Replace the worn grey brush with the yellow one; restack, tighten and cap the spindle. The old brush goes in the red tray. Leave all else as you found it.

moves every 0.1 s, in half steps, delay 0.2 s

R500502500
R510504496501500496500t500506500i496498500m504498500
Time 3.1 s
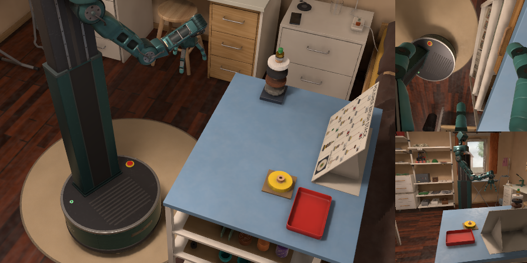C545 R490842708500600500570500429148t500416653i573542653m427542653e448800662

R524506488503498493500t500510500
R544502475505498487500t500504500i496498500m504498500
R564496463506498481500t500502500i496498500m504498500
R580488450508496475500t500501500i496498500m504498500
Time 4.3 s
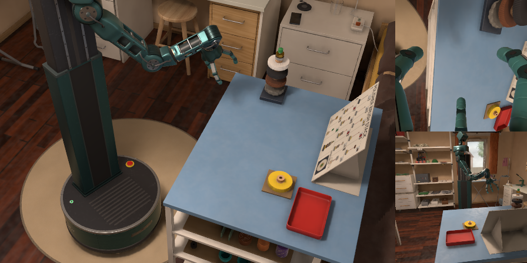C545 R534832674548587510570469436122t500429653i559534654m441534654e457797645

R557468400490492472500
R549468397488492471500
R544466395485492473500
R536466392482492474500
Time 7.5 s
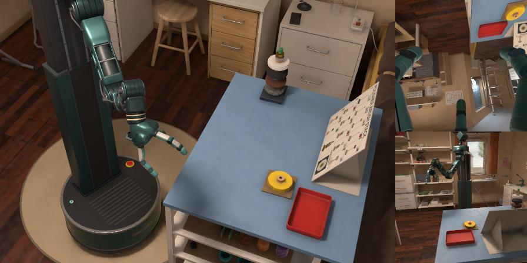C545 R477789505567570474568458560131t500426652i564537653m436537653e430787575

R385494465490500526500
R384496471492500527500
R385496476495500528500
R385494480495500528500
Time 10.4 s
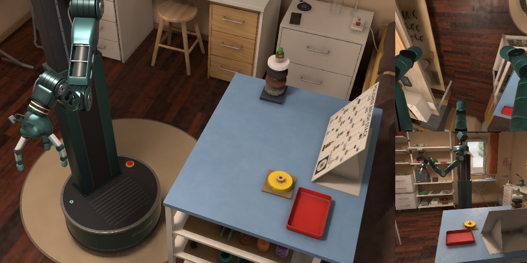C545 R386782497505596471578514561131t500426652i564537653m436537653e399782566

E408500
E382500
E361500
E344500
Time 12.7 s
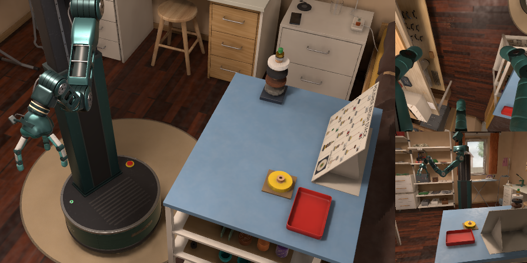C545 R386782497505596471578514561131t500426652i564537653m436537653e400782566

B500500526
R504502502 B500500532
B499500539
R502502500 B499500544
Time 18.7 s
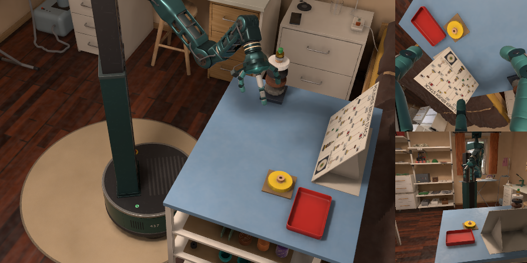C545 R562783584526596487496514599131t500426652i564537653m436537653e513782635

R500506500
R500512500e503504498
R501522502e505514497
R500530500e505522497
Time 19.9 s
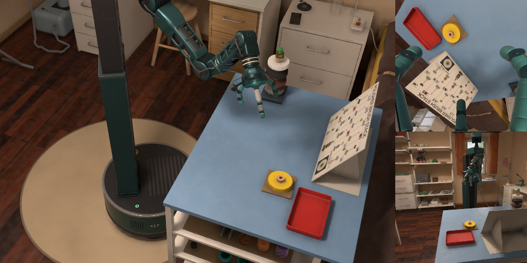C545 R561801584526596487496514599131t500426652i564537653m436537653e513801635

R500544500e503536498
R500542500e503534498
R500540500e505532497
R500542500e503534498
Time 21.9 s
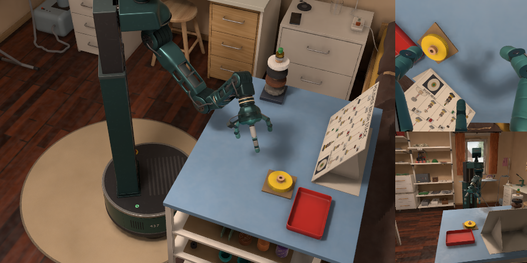C545 R561846584526596487496514599131t500426652i564537653m436537653e513846635

R500534500e507530496
R500526500e508524494
R500518500e507514496
R500510500
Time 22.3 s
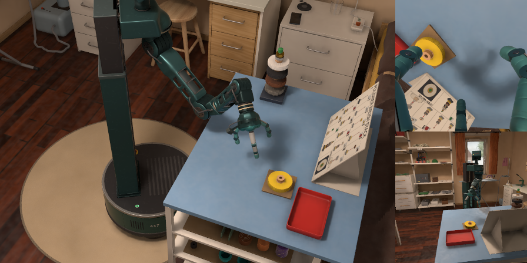C545 R561853584526596487496514599131t500426652i564537653m436537653e513854635

hold
hold
hold
Rt500499500i491495500
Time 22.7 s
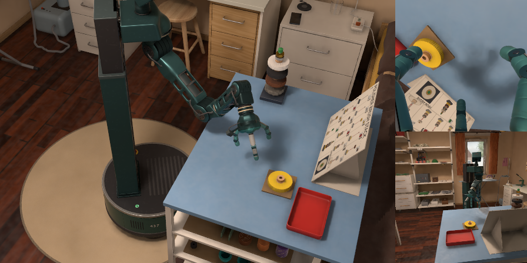C545 R561855584526596487496514599131t500426652i564537653m436537653e513855635

Ri480488502
Ri480489502
Ri480489500
Ri481489498
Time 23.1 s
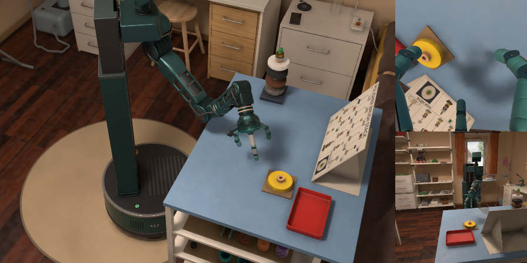C545 R561855584526596487496514599121t500425652i549528654m436537653e513855635

Ri481489497
Ri481489495
Ri482490494
Ri482490492
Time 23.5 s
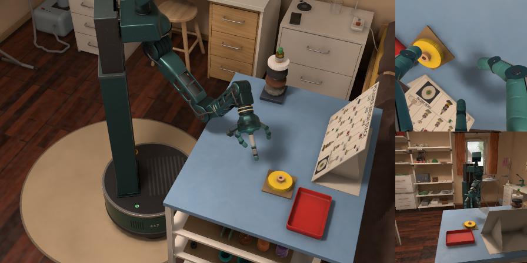C545 R561855584526596487496514599104t500425652i527516652m436537653e513855635

Ri483490491
Rt500499501i484491490
Rt500499500i485491488
R503504498t500499500i486492487
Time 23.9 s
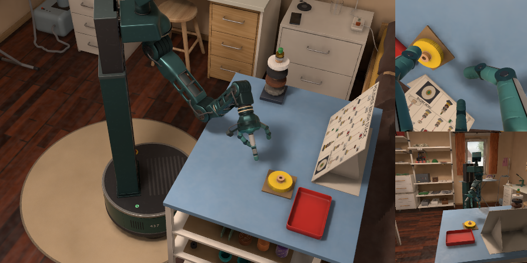C545 R561855584526596487496514599088t500425652i507504642m436537653e513855635

R515506487t500499500i487492487
R533512473i488493486
R555520453i489494485
R572528439i490494484
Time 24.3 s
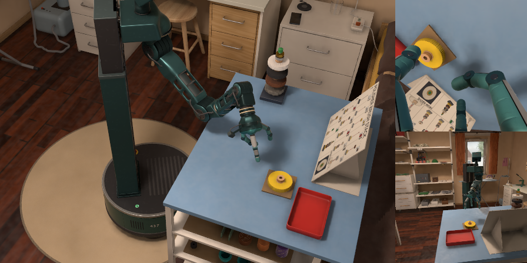C545 R565856581526596487496514599091t500423653i491495627m436537653e514853634

R577528436i493496486
R571526440i496498488
R552518455i499499491
R533512473i500500492
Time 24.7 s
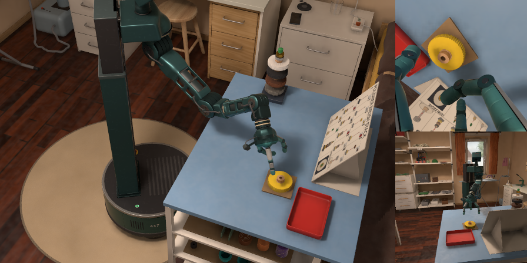C545 R581862568525596488496513599099t500423653i481489609m436537653e520840629

R515506487t500502500i501500493
hold
Ri500500497
hold
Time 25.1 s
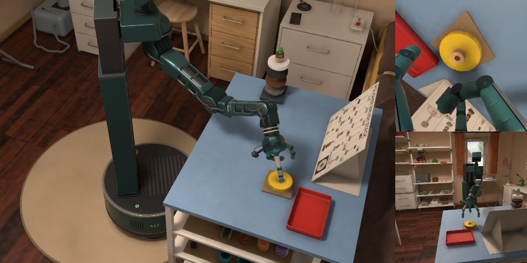C545 R585863564526596487496514599097t500425653i481489600m436537653e522835628

R500504500
R493514497
R487522495
R485524496500502500500
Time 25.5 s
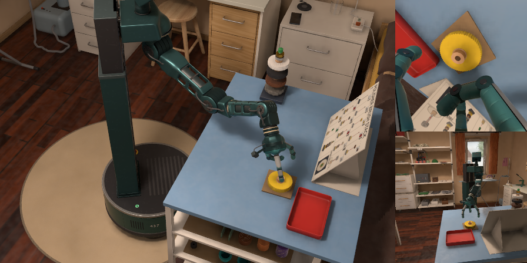C545 R585863564526596487496514599097t500425653i481489599m436537653e522835628

R486520497
R492512498
Rt500501500
hold
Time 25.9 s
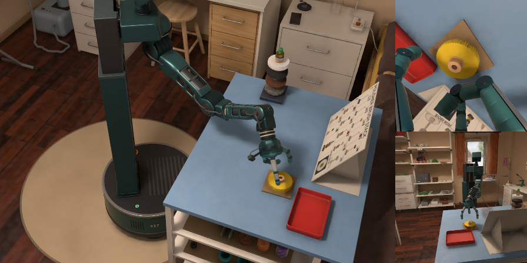C545 R582867563526596487497514599097t500425653i481489599m436537653e519840628

hold
R500520500
R500540500t500501500
R500558500
R502564499
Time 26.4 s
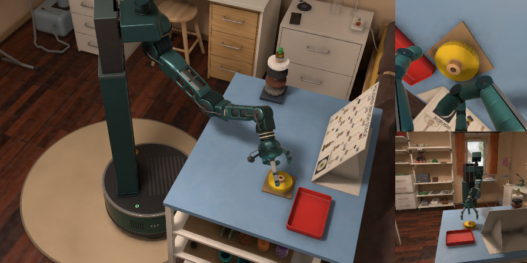C545 R582870563526596487497514599096t500426653i481489599m436537653e519840628

R501556502
R501536502t500501500
R500520500
hold
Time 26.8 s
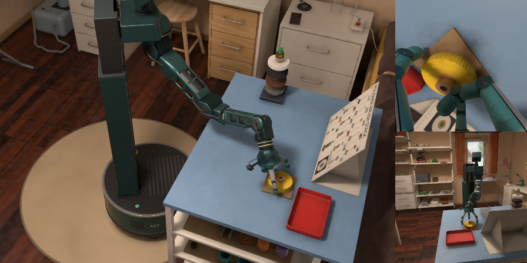C545 R582882563526596487497514599096t500427653i481489599m436537653e517845629

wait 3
Rt500501499m506497500
Rt500513503m514492503
Rt500514502m514492502
Rt500513502m514492501
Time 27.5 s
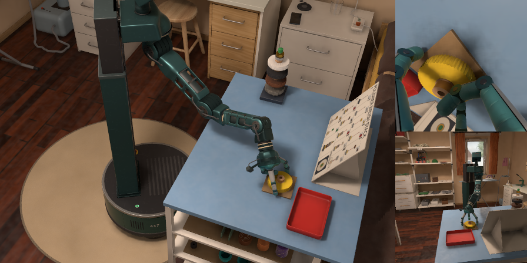C545 R582883563526596487497514599093t500429652i481489599m438536653e517846630

Rm514492501
Rt500507500m514492500
R500502500
Rm514492500
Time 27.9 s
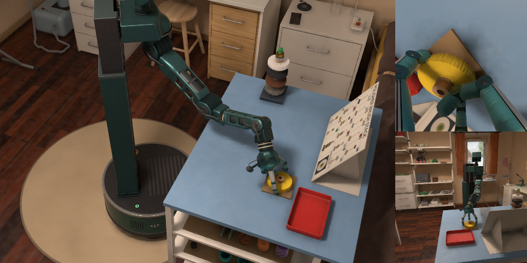C545 R582883563526596487497514599081t500438655i481489599m447531655e517846630

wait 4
R499502498
hold
hold
hold
R502500499
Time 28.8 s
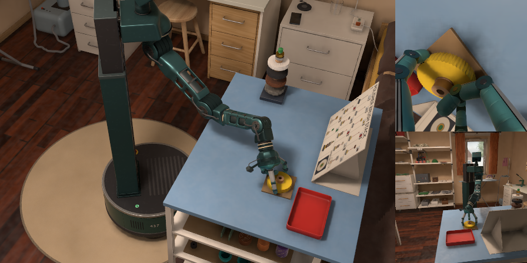C545 R582883563526596487497514599080t500437654i481489599m448530655e517845630

R502494499e502490499
R500484500e502482499
R500476500e500472500
R500470500e500464500
R500462500e502458499
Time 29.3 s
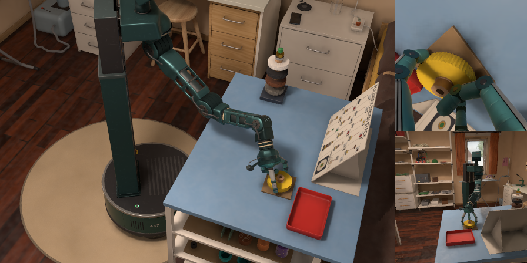C545 R582880563526596487497514599080t500436654i481489599m448530655e517842630

R500454500e502456499
R500454500e502456499
R500458500e502456499
R500462500e502458499
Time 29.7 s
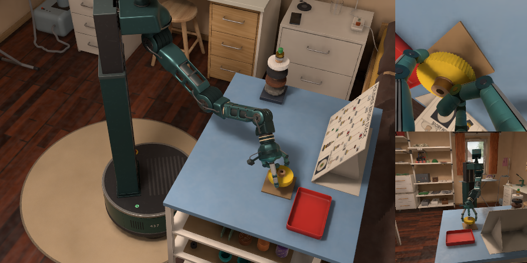C545 R582870563526596487497515599080t500436654i481489599m449530655e517834629

R500466500e502460499
R500468500e500462500
R500468500e500460500
R500464500e500458500
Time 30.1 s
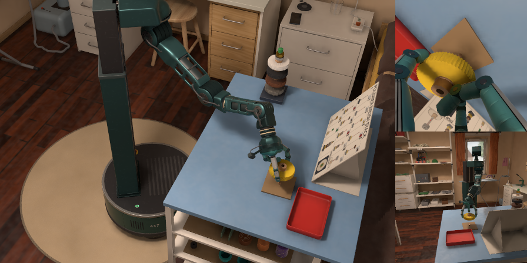C545 R582862563526596487497514599080t500436654i481489599m449530655e517825629

R500460500e502456499
R500460500e502458499
R501466502e500460500
R501464502e500458500
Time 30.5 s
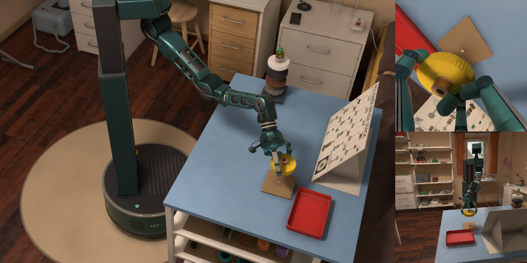C545 R582854562526596487497514599080t500436654i481489599m449530655e517819629

R500462500e502456499
R500462500e502458499
R500464500e502460499
R500464500e502460499
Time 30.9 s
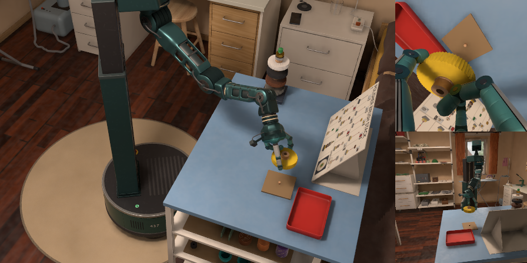C545 R582845563526596487497514599080t500436654i481489599m449530655e517808629

R500464500e502460499
R500464500e500460500
R500464500e500460500
R500464500e500460500
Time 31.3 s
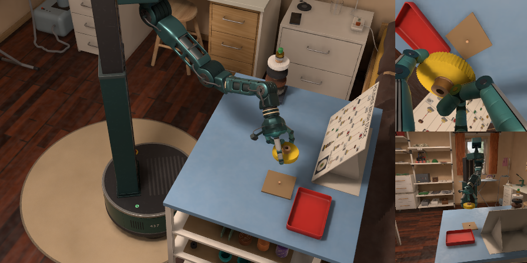C545 R582836563526596487497514599080t500436654i481489599m449530655e517800629

R500466500e500460500
R500464500e500458500
R500462500e502456499
R500462500e502458499
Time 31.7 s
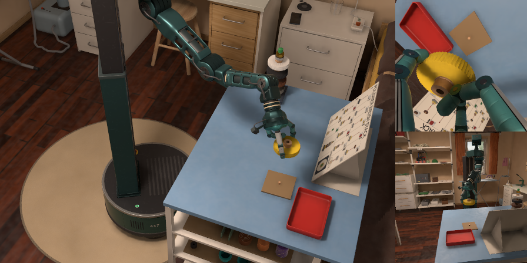C545 R582828563526596487497514599080t500436654i481489599m449530655e517792629

R500464500e500460500
R500464500e500460500
R500464500e500460500
R500466500e500460500
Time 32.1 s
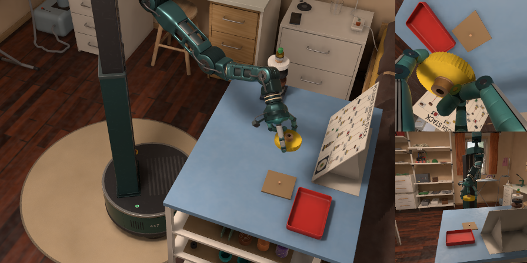C545 R582820563526596487497514599080t500436654i481489599m449530655e517783629

R500466500e500460500
R500468500e500460500
R500474500e500462500
R500484500e500472500
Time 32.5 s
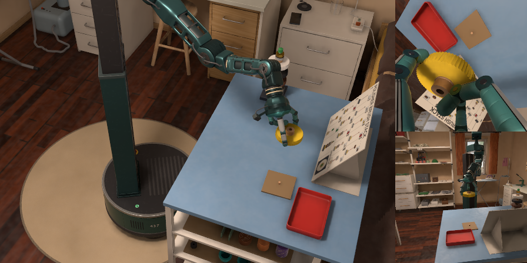C545 R582812563526596487497514599080t500436654i481489599m449530655e517775629

R500492500e500486500
hold
hold
R501500502 E503500
